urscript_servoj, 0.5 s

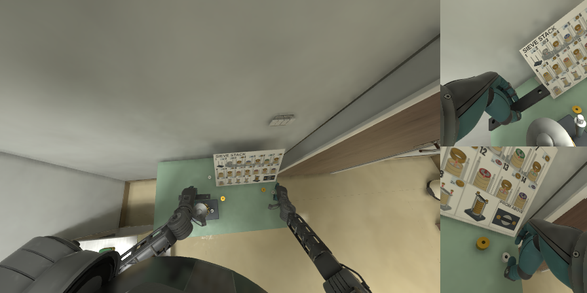R joints 1 34 -50 60 -44 -17 101, 373 -323 823, 5 0 -100, 100 -3 5, 19, tips 17 23 107, 17 71 108, 7 43 74, -10 40 66. L joints -44 22 -32 127 -43 -61 68, 212 150 1051, 0 0 -100, -96 -28 0, 21, tips 14 -28 124, 23 -64 125, 7 -64 126, -10 -43 56. Torso joints 708. Base. Head 14 69. Camera 214 14 1846, 35 9 -93, 25 -97 0
servoj([0.0216, 0.5874, -0.8712, 1.0489, -0.7750, -0.2972, 1.7714]) # right
rq_move(205) # right
set_thumb([0.017, 0.023, 0.107]) # right
set_index([0.017, 0.071, 0.108]) # right
set_middle([0.007, 0.043, 0.074]) # right
set_ring([-0.010, 0.040, 0.066]) # right
servoj([-0.7607, 0.3796, -0.5645, 2.2089, -0.7437, -1.0702, 1.1802]) # left
rq_move(200) # left
set_thumb([0.014, -0.028, 0.124]) # left
set_index([0.023, -0.064, 0.125]) # left
set_middle([0.007, -0.064, 0.126]) # left
set_ring([-0.010, -0.043, 0.056]) # left
set_torso([0.708])
set_base([0.000, 0.000, 0.0000])
set_head([0.2485, 1.2000])

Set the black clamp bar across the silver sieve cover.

servoj([0.0214, 0.5875, -0.8707, 1.0490, -0.7764, -0.2976, 1.7717]) # right
set_thumb([0.016, 0.023, 0.107]) # right
set_ring([-0.010, 0.040, 0.067]) # right
servoj([-0.9266, 0.3082, -0.7120, 2.2962, -1.0193, -1.1484, 1.2667]) # left
rq_move(239) # left
set_thumb([0.016, -0.048, 0.118]) # left
set_index([0.023, -0.054, 0.122]) # left
set_middle([0.006, -0.053, 0.122]) # left
